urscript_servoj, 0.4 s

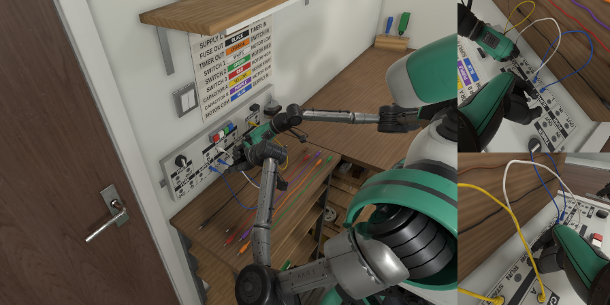R joints 48 36 -49 92 48 -46 -78, 639 -119 113, 83 -16 -53, -2 95 -31, 0, tips 13 36 125, 16 59 127, 7 45 66, -10 42 59, -21 41 53. L joints 45 32 -49 117 17 -77 -40, 546 96 184, 72 46 -52, -33 89 33, 7, tips 15 -31 124, 15 -63 126, 7 -43 74, -10 -40 66, -21 -39 60. Torso joints 282. Base. Camera 26 596 831, 56 -54 -63, -74 -66 -9
servoj([0.8384, 0.6260, -0.8622, 1.5999, 0.8341, -0.7998, -1.3533]) # right
rq_move(254) # right
set_thumb([0.013, 0.036, 0.125]) # right
set_index([0.016, 0.059, 0.127]) # right
set_middle([0.007, 0.045, 0.066]) # right
set_ring([-0.010, 0.042, 0.059]) # right
set_little([-0.021, 0.041, 0.053]) # right
servoj([0.7791, 0.5639, -0.8487, 2.0494, 0.2955, -1.3451, -0.7035]) # left
rq_move(236) # left
set_thumb([0.015, -0.031, 0.124]) # left
set_index([0.015, -0.063, 0.126]) # left
set_middle([0.007, -0.043, 0.074]) # left
set_ring([-0.010, -0.040, 0.066]) # left
set_little([-0.021, -0.039, 0.060]) # left
set_torso([0.282])
set_base([0.000, 0.000, 0.0000])

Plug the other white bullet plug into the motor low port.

servoj([0.8559, 0.6071, -0.8725, 1.5797, 0.8067, -0.8210, -1.3443]) # right
rq_move(255) # right
set_thumb([0.016, 0.055, 0.118]) # right
set_index([0.020, 0.039, 0.120]) # right
set_middle([0.007, 0.045, 0.064]) # right
set_ring([-0.011, 0.042, 0.058]) # right
set_little([-0.021, 0.042, 0.052]) # right
servoj([0.7790, 0.5640, -0.8484, 2.0485, 0.2961, -1.3442, -0.7039]) # left
set_middle([0.006, -0.043, 0.074]) # left
set_base([0.000, 0.000, 0.0001])
